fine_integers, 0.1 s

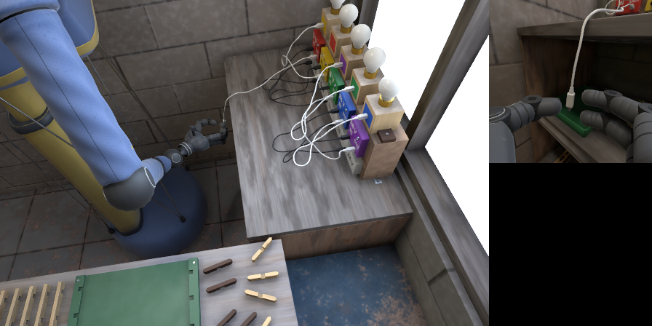R 445 -89 665, 88 46 -13, 46 -89 -1, 25, tips 0 -23 158, 15 24 160, -15 24 159. Camera 296 -1047 1683, 14 57 -81, 93 -36 -10
44465,-8898,66540,-20855,-5046,-18334,2477,0,-2328,15766,1517,2384,15952,-1517,2415,15930

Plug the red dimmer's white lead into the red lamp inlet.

45971,-8209,66745,-20619,-5189,-18163,2176,0,-2275,15734,1517,2248,15956,-1517,2278,15912
